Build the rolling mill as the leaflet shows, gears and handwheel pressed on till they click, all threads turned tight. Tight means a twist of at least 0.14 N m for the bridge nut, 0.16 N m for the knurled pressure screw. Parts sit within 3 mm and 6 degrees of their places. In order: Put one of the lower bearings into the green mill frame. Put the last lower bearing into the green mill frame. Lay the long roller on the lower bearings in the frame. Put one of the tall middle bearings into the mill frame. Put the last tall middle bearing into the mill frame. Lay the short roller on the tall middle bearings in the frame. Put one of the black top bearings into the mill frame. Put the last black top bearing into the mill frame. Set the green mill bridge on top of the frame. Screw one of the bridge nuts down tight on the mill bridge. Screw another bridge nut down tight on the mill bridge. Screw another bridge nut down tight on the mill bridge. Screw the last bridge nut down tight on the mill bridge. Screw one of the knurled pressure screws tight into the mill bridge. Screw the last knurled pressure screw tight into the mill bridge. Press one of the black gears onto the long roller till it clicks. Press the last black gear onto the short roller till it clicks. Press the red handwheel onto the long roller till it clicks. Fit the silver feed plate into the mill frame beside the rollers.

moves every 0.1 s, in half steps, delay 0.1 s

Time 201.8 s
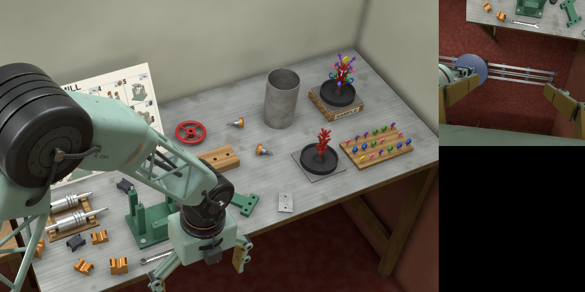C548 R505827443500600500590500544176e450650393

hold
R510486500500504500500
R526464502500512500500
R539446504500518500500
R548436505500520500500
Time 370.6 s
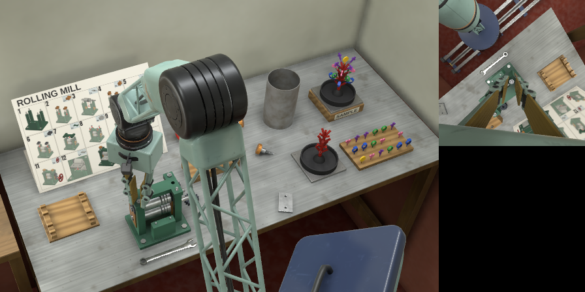C548 R463859527500600500406500533021e503692452

R500500500500502500486
hold
hold
hold
hold
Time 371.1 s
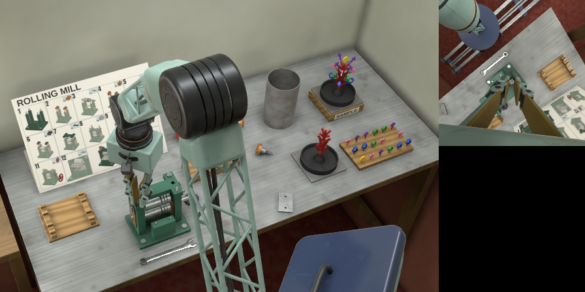C548 R463859526500600500406500534012e503692452

hold
hold
hold
R498500501500534500500
R498500501500566500500
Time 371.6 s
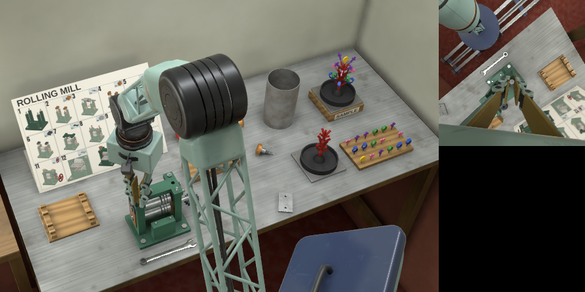C548 R463859526500600500407500537012e503692452

R498500501500578500500
R498500501500580500500
R498500501500580500500
R498500501500580500500
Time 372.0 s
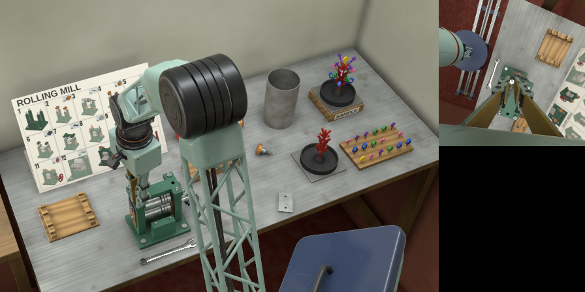C548 R463859526500600500443500582012e503692452

R498500501500580500500
R498500501501580502500
R498500501501580502500
R498500501500580500500
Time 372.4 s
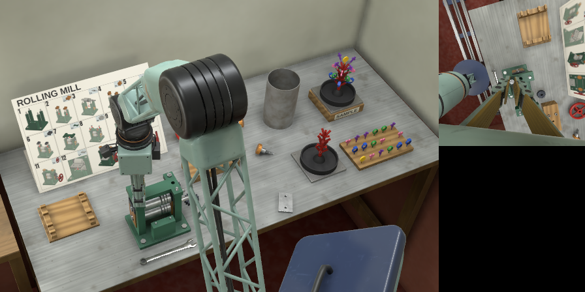C548 R463859526500600500500500600012e503692452

R497500502500580500500
R497500502500580500500
R497500502500580500500
R497500502501580502500
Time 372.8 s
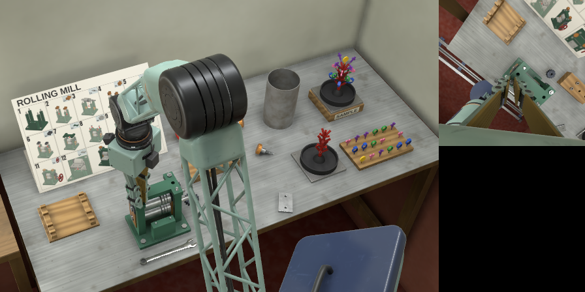C548 R463859526500600500557500582012e503692452

R497500502501580502500
R500500503501580502500
R498500504500580500500
R498500504500580500500
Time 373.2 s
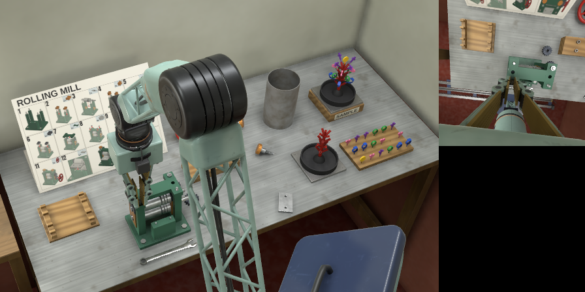C548 R463859526500600500594500535012e503692452

R498498504501580502500
R500498503501580502500
R500498503501580502500
R500498503502580499500
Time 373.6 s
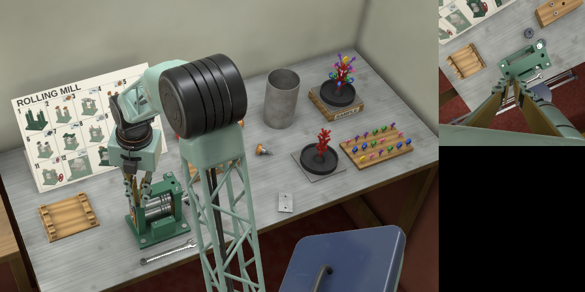C548 R463859526500600499597500476012e503692452

R500498503502580499500
R500498503500580500500
R500498503501580502500
R500498503501580502500
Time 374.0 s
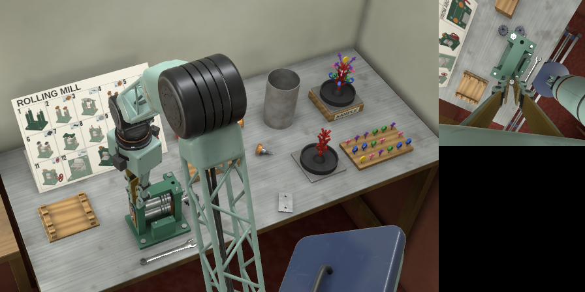C548 R463859526500600499566499425012e502692452

R500498503503580500500
R500498503500580500500
R500498503500580500500
R500498503500580500500
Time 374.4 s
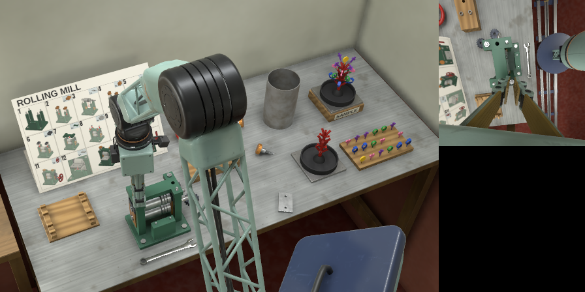C548 R463859526500600499512499401012e503692452

R500498503503578500500
R500498503503554500500
R498498501500524500500
R500498503500508500500
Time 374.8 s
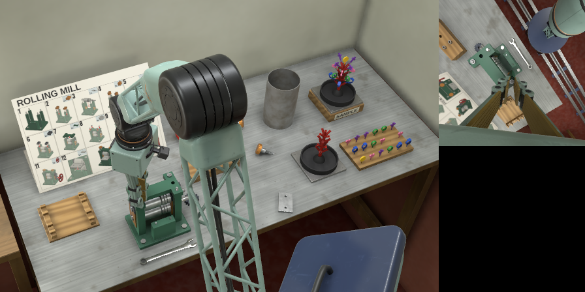C548 R463859526500600500468500405013e503692452

hold
R501498502501504502510
R501498502500502500509
hold
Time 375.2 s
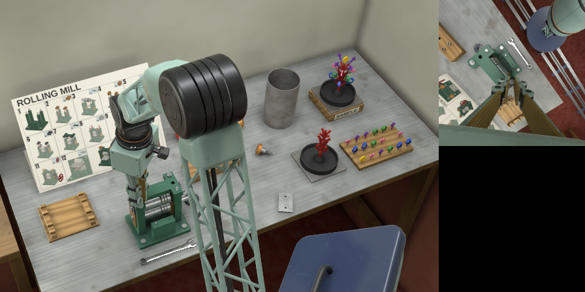C548 R463859526500600500466500406015e503692452

hold
hold
R501480502500498500500
R506454508500492500500
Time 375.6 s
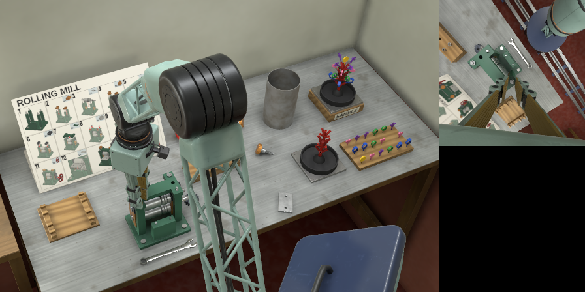C548 R463859527500600500466500406022e503692452

R519454523500472500500
R531476544500452500500
R541494554500440500500
R545500557500434500500
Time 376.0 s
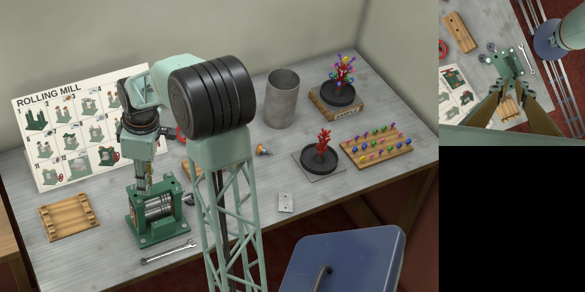C548 R468851533499600500492500400022e506691450

R546502558502432499500
R544504559502432499500
R544504559503432498500
R545504561503432498500
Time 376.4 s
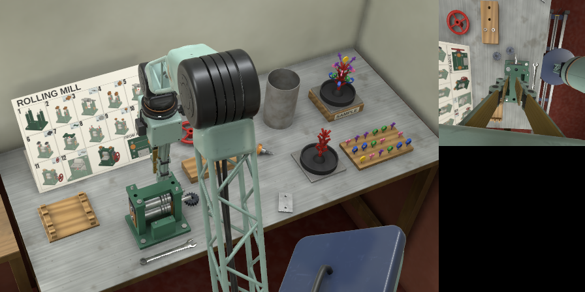C548 R478851546498600499543500409022e509693458

R547508560503432498500
R548524562503430498500
R545538561503430498500
R545556561503430498500
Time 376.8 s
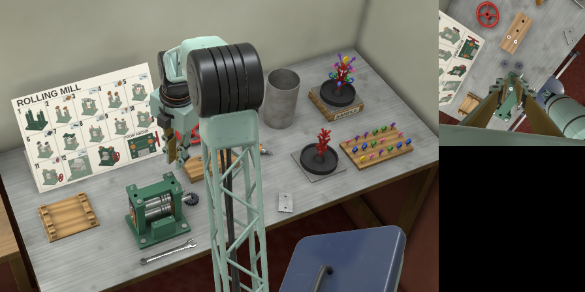C548 R488855559499600499583500443022e512697468

R545566561503430498500
R545572561503430498500
R545572561503432498500
R544570559504432499500
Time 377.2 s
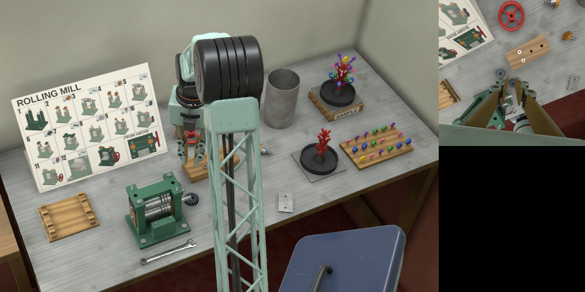C548 R498869572499600498600501494022e514706484

R543568558504434499500
R537558550504442499500
R527544535504460499500
R517524520504478499500
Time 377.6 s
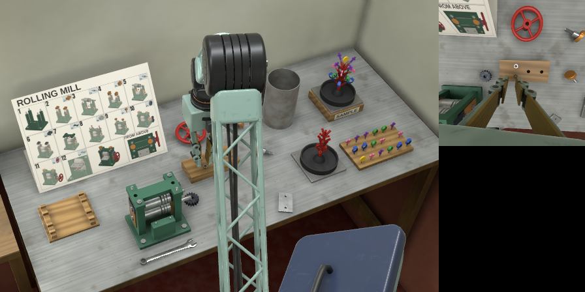C548 R507883584499600498592502539022e518716499

R506510508503490498500
hold
hold
hold
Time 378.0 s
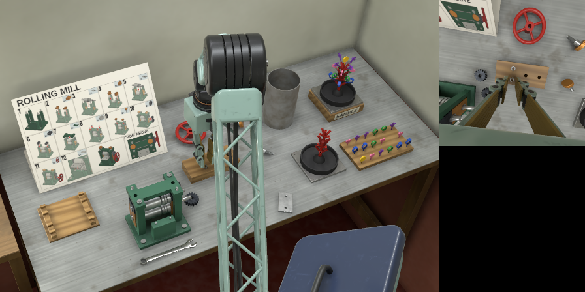C548 R508885586500600499589501545022e518718502

R500514500502506499500
R500528500502510499500
R500532500
R500522500
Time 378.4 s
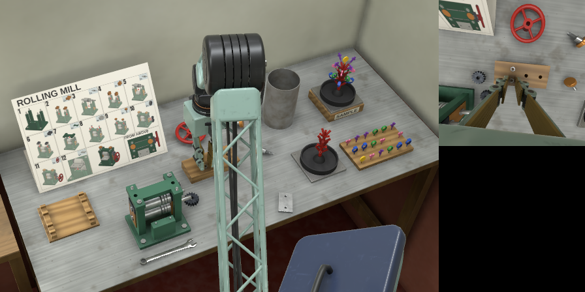C548 R508889585500600500591500541022e518719503

R500510500
R500504500
R500504500500502500478
hold
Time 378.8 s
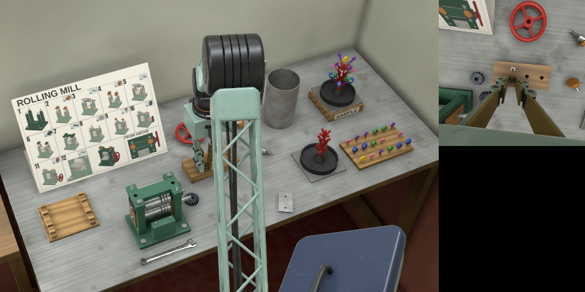C548 R508891585500600500591500541022e518720505

R500504500500500500500
hold
hold
hold
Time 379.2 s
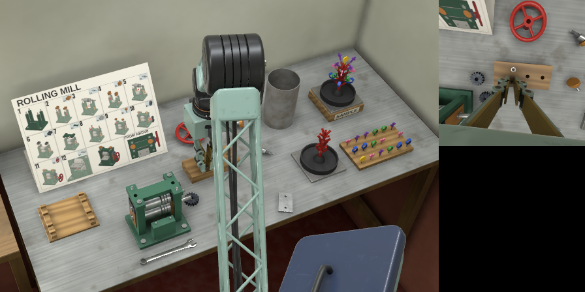C548 R508891585500600500591500541012e518720505

hold
hold
R498474494500492500500
R495448486500480500500
R488438469500460500500
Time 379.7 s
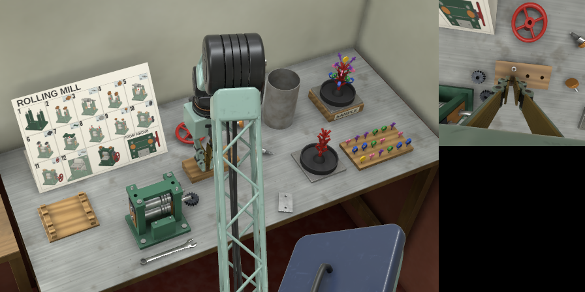C548 R508887585500600500589500545012e518719504

R482450457500440500500
R478452447497428500500
R476452446497426500500
R476456446497426500500
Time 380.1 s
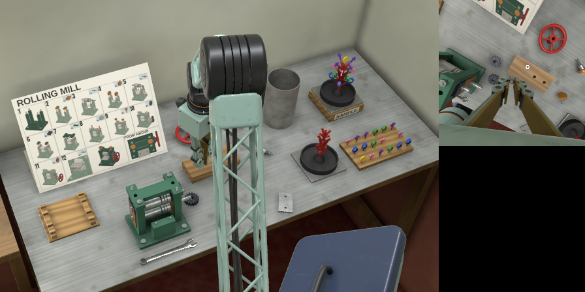C548 R504875575500600502560499580012e517710491

R476454446497426500500
R476452446497424500500
R476454446496424501500
R476454446496424501500
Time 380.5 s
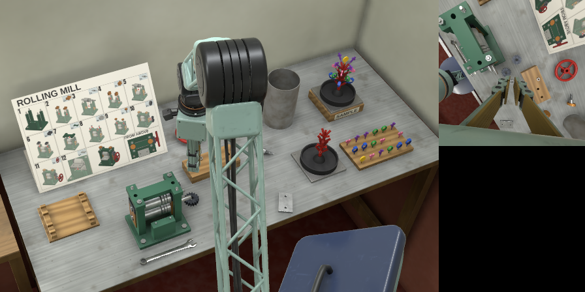C548 R499865563500600502506498600012e515702478

R476454446497424500500
R478456447497426500500
R476460446497426500500
R476468446496426501500
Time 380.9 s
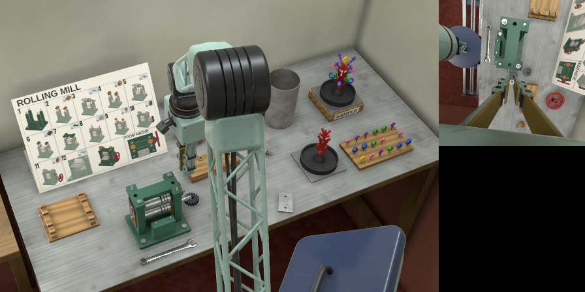C548 R493856551500600502451499587012e515695464

R478476447496428501500
R482492457497436500500
R485506464497450500500
R489522478498470501500
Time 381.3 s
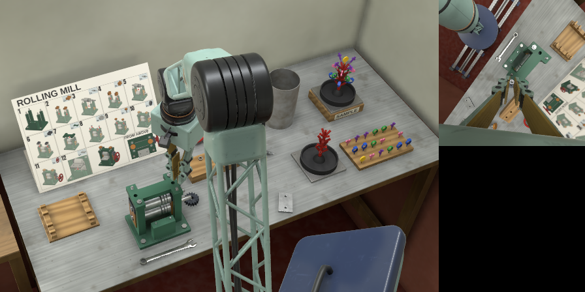C548 R489852541501600501414500551012e515691454

R496530491498486501500
R500522497
R500508500
hold
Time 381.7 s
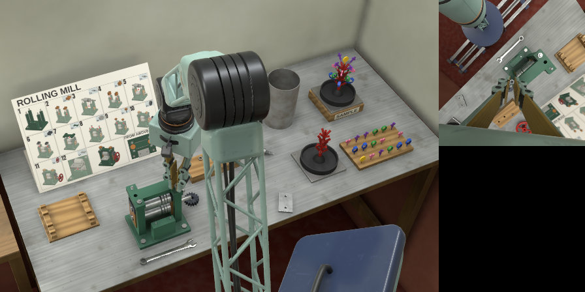C548 R488857539500600500409500542012e513692455

hold
R500504500
R498510501
R498512501
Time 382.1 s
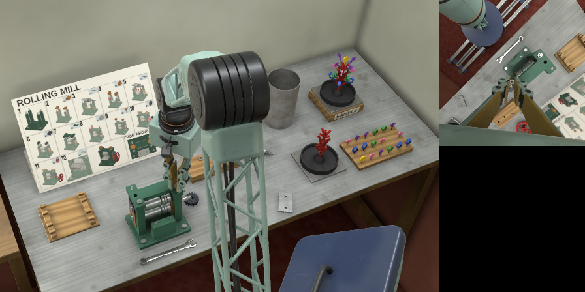C548 R488857539500600500410500543012e513692456

R500510500
hold
hold
R498502501500534500500
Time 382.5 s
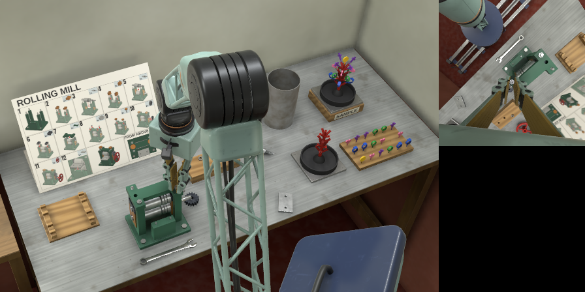C548 R488859539500600500410500543012e513693457

R498502501500566500500
R498502501500578500500
R498502501500580500500
R498502501501582502500
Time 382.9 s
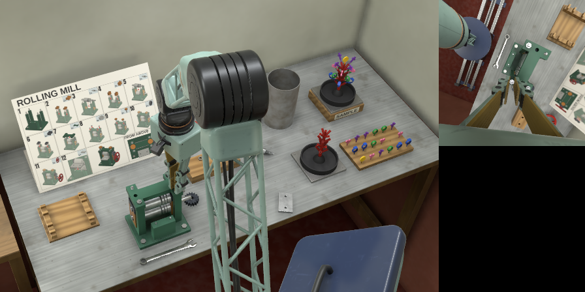C548 R488859539500600500439500579012e513693457

R498502501500582500500
R498502501500580500500
R498502501500580500500
R498502501501580502500
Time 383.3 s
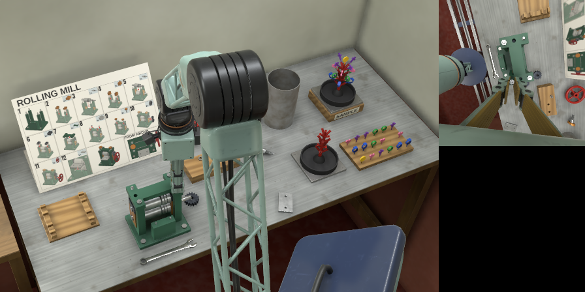C548 R488859539500600500495500600012e513693457

R500502503501580502500
R500502503501580502500
R498502504500580500500
R498502504500580500500
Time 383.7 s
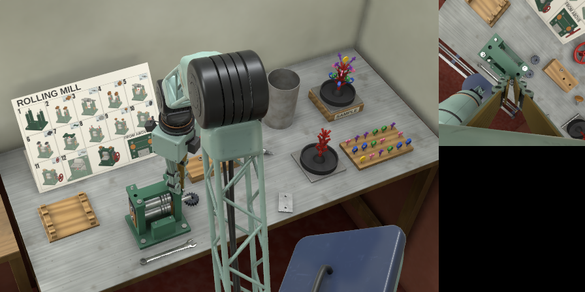C548 R488859539500600500553500585012e513693457

R498502504501580502500
R500502503501580502500
R500502503500580500500
R498502504502580499500
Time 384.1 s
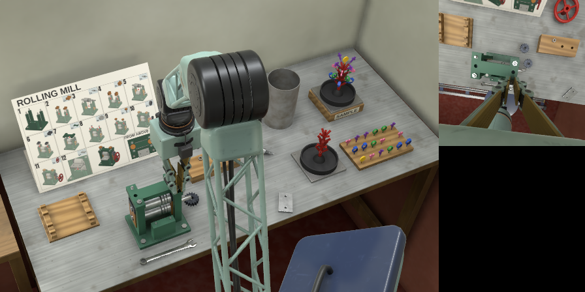C548 R488859538500600500592500539012e513693457

R500502503502580499500
R500502503501580502500
R501502504501580502500
R501502504500580500500
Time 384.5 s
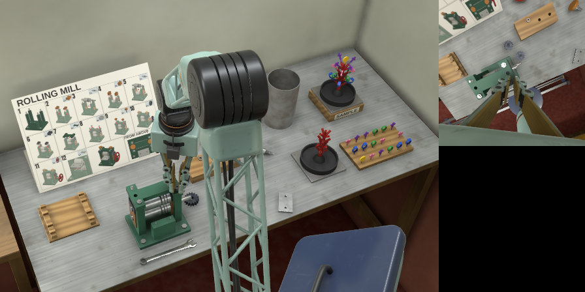C548 R488859538500600500598500480012e513693457

R501502504500580500500
R500502503502580499500
R500502503502580499500
R501502504500580500500
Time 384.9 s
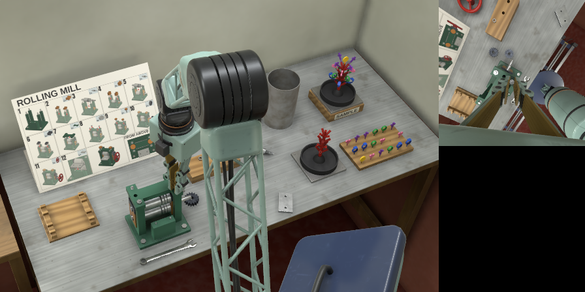C548 R488859538500600500569499427012e513693457

R502502503501580502500
R502502503502580499500
R501502502502580499500
R501502502500580500500
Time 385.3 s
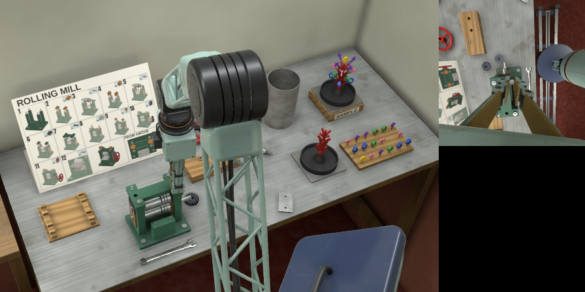C548 R488859539500600500515500401012e513693457

R501502502500580500500
R501500502502580499500
R501500502502580499500
R501500502500580500500
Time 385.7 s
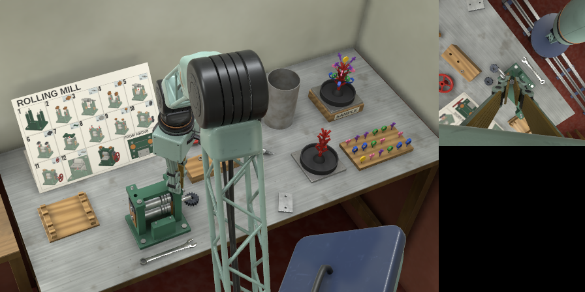C548 R488859539500600500455500411012e513693457

R501500502500580500500
R501500502500576500510
R501500502500548500509
hold
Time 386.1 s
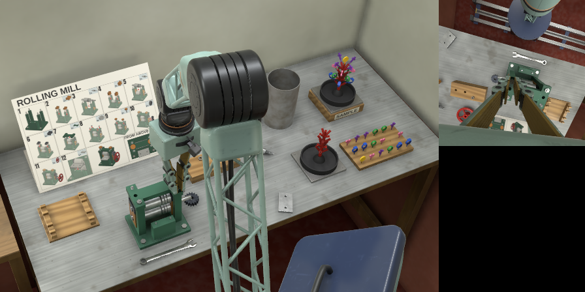C548 R488859539500600500414500449015e513693457

hold
hold
R499500498500486500500
R499500498500468500500
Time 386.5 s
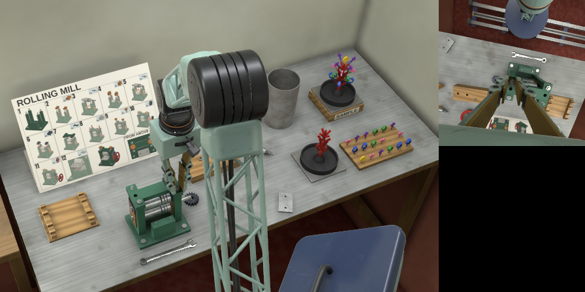C548 R488859539500600500413500450021e513693457

R500498500500448500500
R500498500500432500500
R500500500500424500500
R500502500500420500500
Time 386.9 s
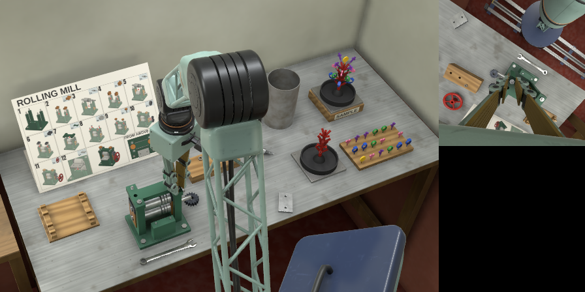C548 R488859539500600500442500419021e513693457

R500500500500420500500
R500500500500422500500
R500500500500422500500
R500500500500422500500
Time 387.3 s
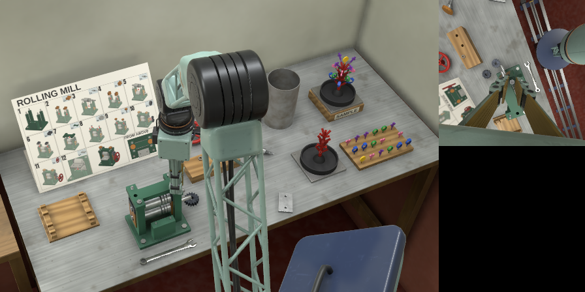C548 R488859539500600500499500400021e513693457

R500500500500422500500
R500500500500422500500
R500500500500422500500
R500500500500422500500
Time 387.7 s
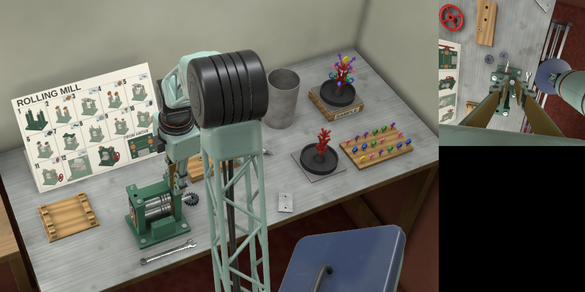C548 R488859539500600500556500417021e513693457

R500500500500422500500
R500500500500422500500
R500500500500422500500
R500500500500422500500
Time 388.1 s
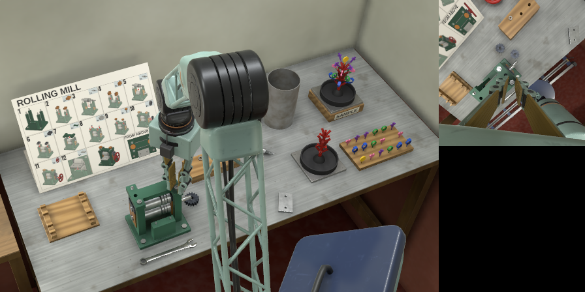C548 R488859539500600500593500463021e513693457

R500500500500422500500
R500500500500422500500
R500500500500422500500
R500500500500422500500
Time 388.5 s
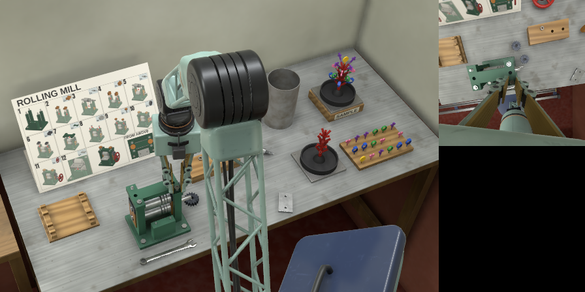C548 R488859539500600500597500523021e513693457

R500500500500422500500
R500500500500422500500
R500500500500422500500
R500500500500422500500
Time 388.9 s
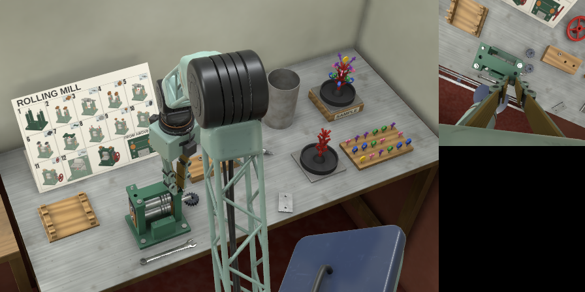C548 R488859539500600500568500574021e513693457

R500500500500422500500
R500500500500422500500
R500500500500422500500
R500500500500422500500
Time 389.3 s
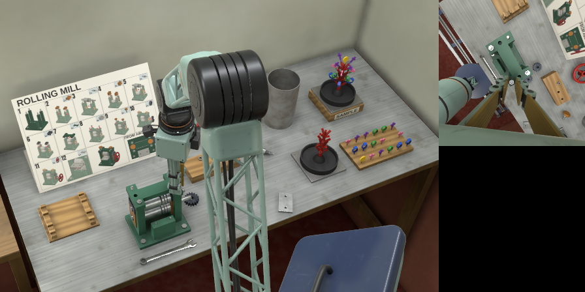C548 R488859539500600500514500599021e513693457

R500500500500422500500
R500500500500422500500
R500500500500422500500
R500500500500422500500
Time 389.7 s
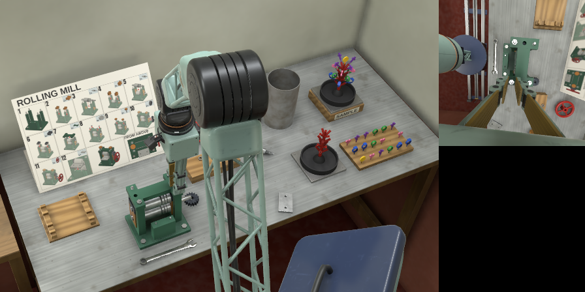C548 R488859539500600500455500589021e513693457

R500500500501422502500
R500500500501428502500
R500500500500458500500
hold
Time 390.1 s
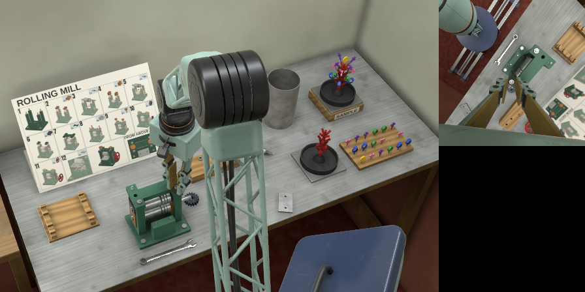C548 R488859539499600500415500553021e513693457

R500500500500500500500
R502500499500500500487
hold
hold
